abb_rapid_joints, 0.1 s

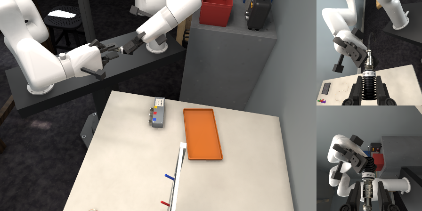R joints 24 -17 -19 148 88 83 -42, 382 -64 277, -4 100 -1, 0 -1 -100, 30. L joints 14 -14 6 127 65 69 -155, 407 7 291, -13 -84 -53, -58 49 -65, 24. Camera 1081 -305 856, -53 35 -77, 51 86 4
T_ROB_R: MoveAbsJ [23.9,-16.8,-18.5,148.0,88.2,83.3,-42.2], vmax, fine, tool0;
T_ROB_R: g_MoveTo 30.2;
T_ROB_L: MoveAbsJ [13.6,-14.1,6.2,127.4,64.6,69.4,-154.9], vmax, fine, tool0;
T_ROB_L: g_MoveTo 23.8;

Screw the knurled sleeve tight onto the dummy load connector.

T_ROB_R: MoveAbsJ [22.4,-28.1,-8.9,145.3,73.6,64.9,-44.2], vmax, fine, tool0;
T_ROB_L: MoveAbsJ [13.6,-14.1,6.2,127.4,64.7,69.4,-154.9], vmax, fine, tool0;
T_ROB_L: g_MoveTo 0.2;
